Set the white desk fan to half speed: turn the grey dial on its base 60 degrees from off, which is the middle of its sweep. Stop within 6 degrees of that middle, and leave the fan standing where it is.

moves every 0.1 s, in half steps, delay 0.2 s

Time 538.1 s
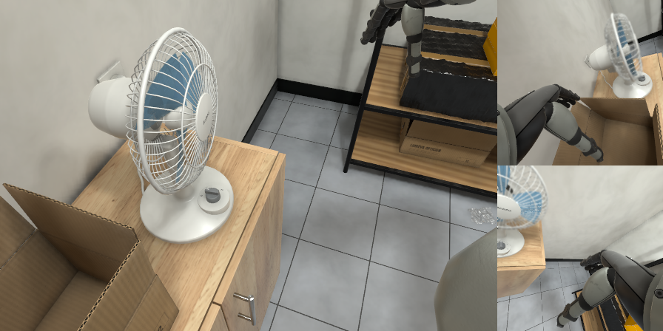C549 R547567361500600500460500592081t513490603i518589604m503590605r489590602l476588586e632545356 L435562292500600500540500408081t513510603i518411604m503410605r489410602l476412586e438572213

hold
Rm500499500
Ri498500500m500484499r500491501l500498501
Ri496500500m500463488r500464495l502480506
Ri496500500m501452468r502446473l505455497
Ri497500500m502463463r502455456l506448474
Rm502483472l504466460
Rr501496480l502488467
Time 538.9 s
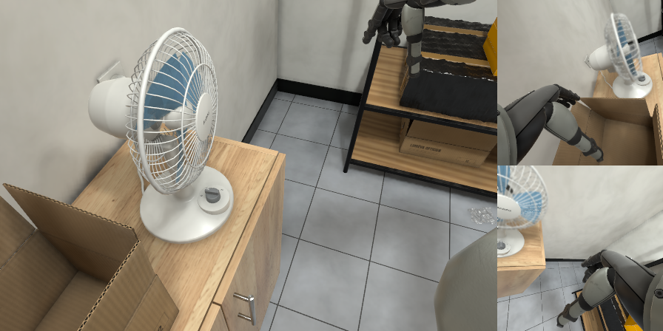C549 R547567360500600500460500592063t513490603i514589604m504541578r491537579l480544584e632545356 L435562292500600500540500408081t513510603i518411604m503410605r489410602l476412586e438572213

Rm500499494l500499487
Rm500500496r500501496l500500496
R498502499497500500500r500501496l500501498
R494510498492504501500r500500498l501500499
R485522494482508502500r500500499l500500499e487504505
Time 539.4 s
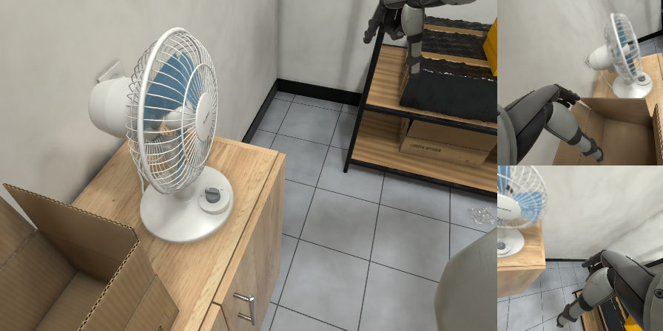C549 R547567360500600499460501592061t513489603i513589604m505537563r492534557l482532551e632545356 L435562292500600500540500408081t513510603i518411604m503410605r489410602l476412586e438572213

R475538490469514502500e480504508
R466552483456522503500e473508510
R456562479445530505500e465514512
R451568473434540503500e458516514
R446572469428550498500e451520514
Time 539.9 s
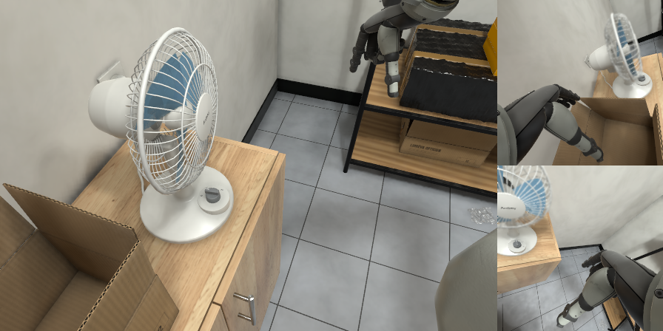C549 R539578356494594467476531592061t513489603i513589604m505537563r492534556l482532550e626547358 L435562292500600500540500408081t513510603i518411604m503410605r489410602l476412586e438572213

R439574469424560493500e446524513
R434574468422570486500e440526512
R432574471420580478500e439530510
R426574480420588471500e437534507
R425574488423592463500e436536504
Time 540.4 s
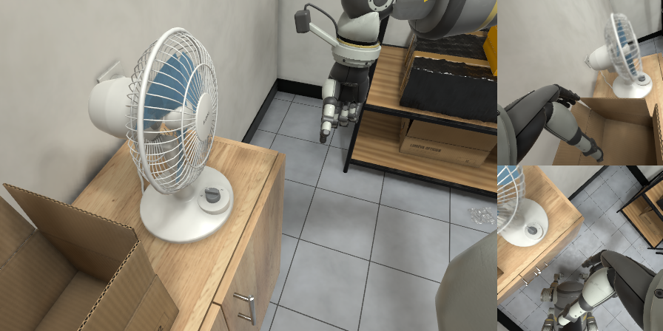C549 R522597346465554423528584546061t513489603i513589604m505537563r492534556l482532550e610554362 L435562291500600500540500408081t513510603i518411604m503410605r489410602l476412586e438572213

R425574498428594456500e437536499
R427576510430592453500e439538496
R433576519436590452500e443536494
R440576526443586450500e447536492
R446572531448578453500e451534490
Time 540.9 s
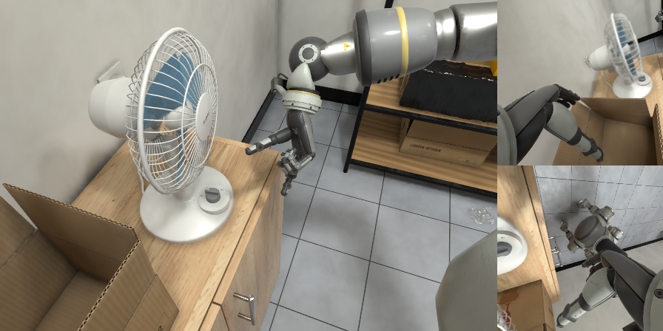C549 R500617347420532449559562448061t513489603i513589604m505537563r492534556l482532550e593564361 L435562292500600500540500408081t513510603i518411604m503411605r489410602l476412586e438572213

R454566531454572458500e456530489
R461556531459564464500e464526489
R468546528466554469500e468524490
R475538524473542476500e474520489
R483530520480532483500e481514492
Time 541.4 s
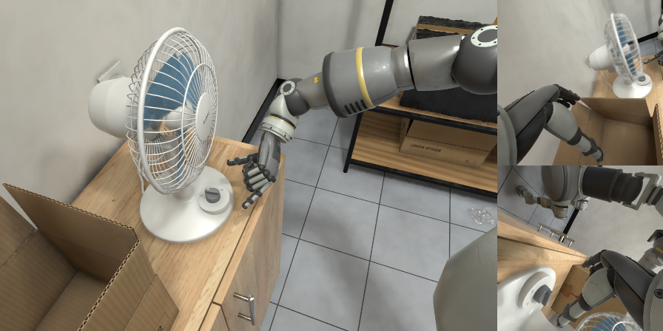C549 R488634356415552486523512403061t513489603i513589604m505537563r492534556l482532550e581572358 L435562291500600500540500408081t513510603i518411604m503411605r489410602l476412586e438572213

R491518513488522489500
R495508507495510494500
R497502500498502499500
hold
hold
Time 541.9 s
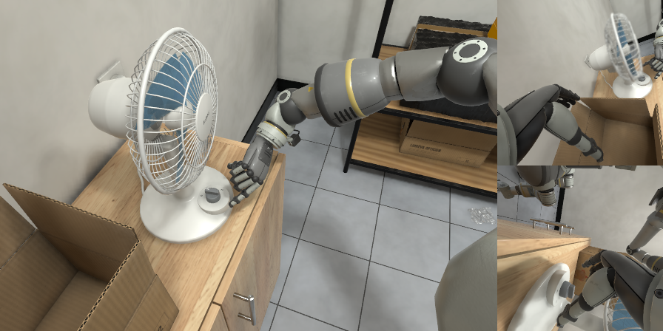C549 R485639360419559495506500400061t513489603i513589604m505537563r492534556l482532550e578574357 L435562292500600500540500408081t513510603i518411604m503410605r489410602l476412586e438572213

hold
R485506497500498500500t500503501i500497501
R471514492500496500500t500506501i500494501e470528484
R459522488t500509501i500491501e459538476
R457524492500498500500t500511501i500490501e450536470
R466520493t500511500i500490500
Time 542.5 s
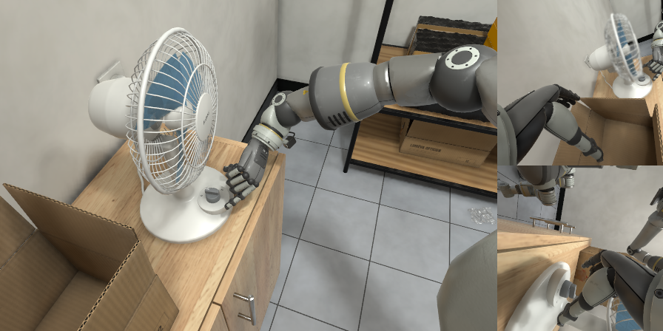C549 R481641359419558493508500400055t513493604i513584605m505537563r492534556l482532550e572579353 L435562291500600500540500408081t513510603i518411604m503410605r489410602l476412586e438572213

R477514494t500511500i500489500
R490508497t500510500i500489500
Rt500502500i500499500
Rt500512499i500489499m500500499r500500499l501501499
Rt501525495i502476495m500500497r500500497l501500498
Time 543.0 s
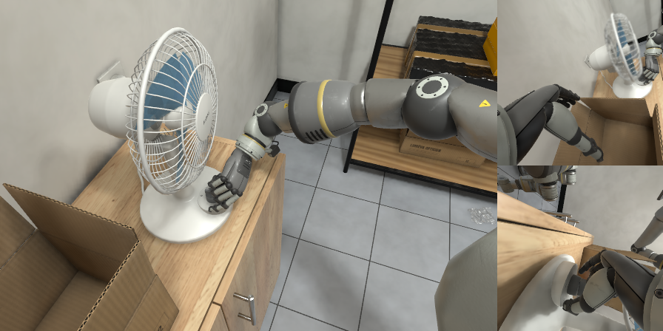C549 R474645357419558493509500400031t513509605i513568605m505537561r492534556l482532550e566584349 L435562291500600500540500408081t513510603i518411604m503410605r489410602l476412586e438572213

Rt503538488i504463487l501500498
Rt505541481i506464481m500500497l501500498
Rt506542479i506465480m500500498r500500498l501500498
Ri506465480m500500497r500500498
Rr500500498l500500498
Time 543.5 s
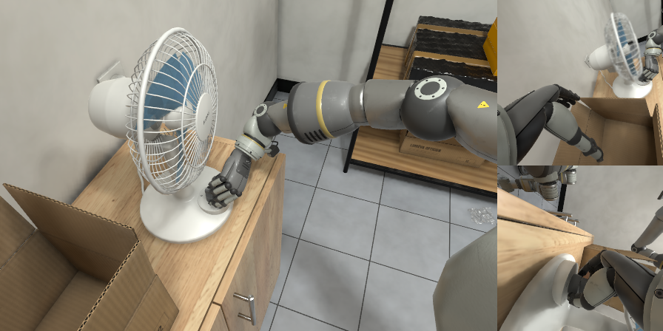C549 R474645357419558493509500400014t512520604i514555604m505537558r492534553l483533548e565584349 L435562291500600500540500408081t513510603i518411604m503410605r489410602l476412586e438572213

Ri507464479m500500498r500500498l500500498
Rm500500498r500500498
hold
R501500498500502500500m500501498r500500498l500501498
R501502496500510500500
R501502496500522500500
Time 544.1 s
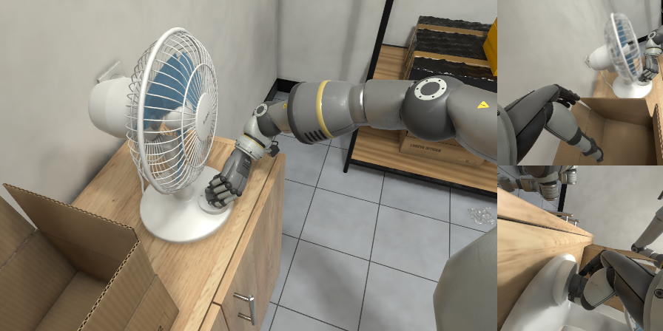C549 R474645357419558493509500400013t512520604i513555604m505537554r492533550l483533545e566584349 L435562292500600500540500408081t513510603i518411604m503411605r489410602l476412586e438572213

R502500494500532500500
R501500491500536500500t507541478r500501499l500501499
R501500491500538500500
R501500491500538500500
R500500490500538500500
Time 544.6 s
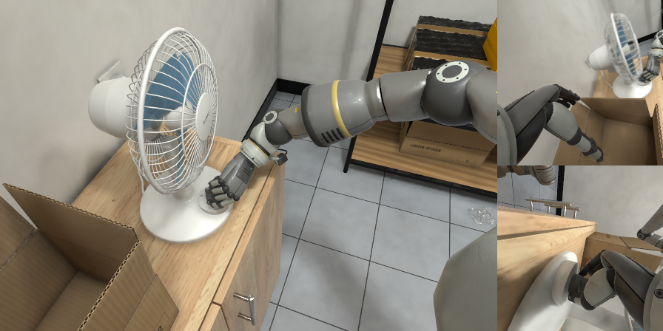C549 R474645357420558514484500401014t511520604i513555604m505538553r492534548l482534543e577580355 L435562292500600500540500408081t513510603i518411604m503411605r489410602l476412586e438572213

R500500490500538500500r499501499
R501500488498538499500
R501500488497538500500
R499500487500538500500
R499500487500538500500
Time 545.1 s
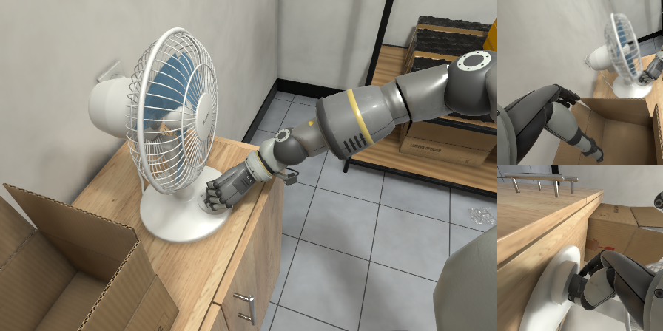C549 R474645358430558541450500414014t511520604i513555604m505538553r491535547l482535543e583580357 L435562292500600500540500408081t513510603i518411604m503411605r489410602l476412586e438572213

R499500487500538500500
R498500486500536500500
R498500486500530500500
R499500487500522500500
R499500487498512499500
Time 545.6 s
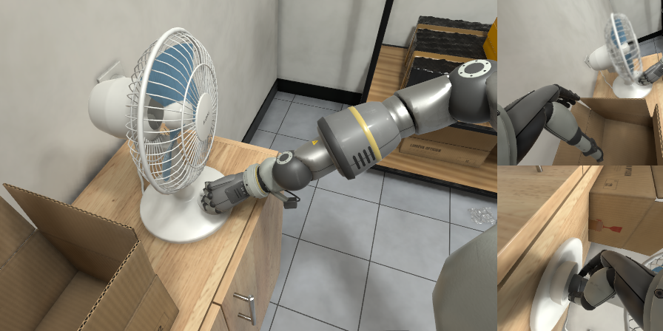C549 R474645358448558563423500436014t511520604i513555604m505538553r491535547l482535543e583585356 L435562292500600500540500408081t513510603i518411604m503410605r489410602l476412586e438572213

hold
hold
R502500487t507535484i506470485r500501500
Rt502514496i502488496
R503500485t500499500i501500500r500499500
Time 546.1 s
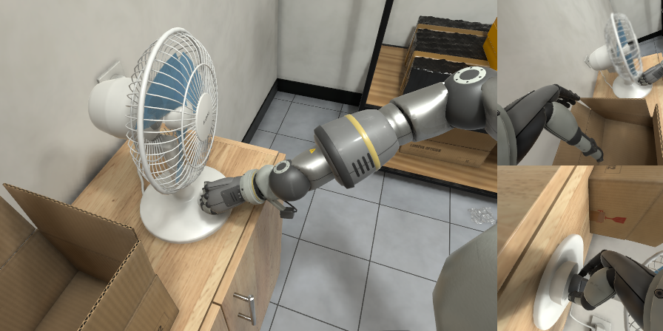C549 R474645358454558567418500443014t511520604i513555604m505538553r491535547l482535543e582585356 L435562292500600500540500408081t513510603i518411604m503410605r489410602l476412586e438572213

R504498483i500501500r500499500
R511494478t501500500
R521488473i500501500
R539480466t501501499i500503500
R556476459t501495500i500508501m500499503r500500502l500500501
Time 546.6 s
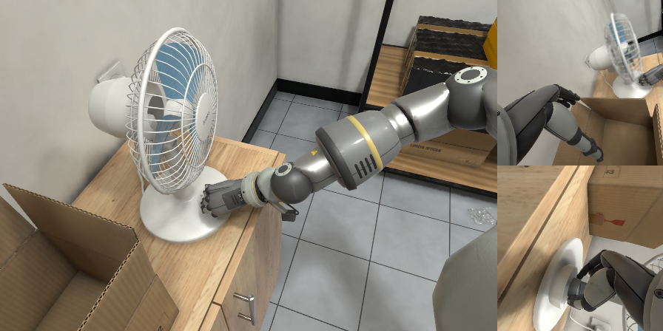C549 R475645354453559566418500442018t511516604i513556604m505538553r491534547l482535543e584585356 L435562291500600500540500408081t513510603i518411604m503411605r489410602l476412586e438572213

R569472458t501491500i500512501m500500505r500499505l500499503
R571470462t501490500i500514501m500500505r500499504l500498505
R562474471t501489501i500514501m500500505
R549482479500500500500t501489500i500513500m500499504r500501503l500500503
R528490488t501489500i500512500m500499504r500501503l500500502
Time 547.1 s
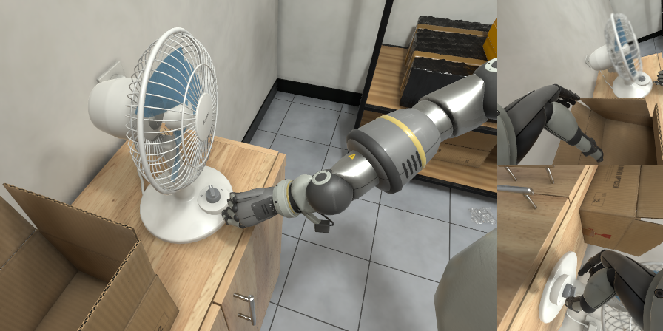C549 R492637344453558566418500442033t512509604i513570605m505538558r492533551l482533546e599583360 L435562291500600500540500408081t513510603i518411604m503411605r489410602l476412586e438572213

Rt500492500
Rr500500502l501500501
Ri500499500l501500501
Ri500498500
hold
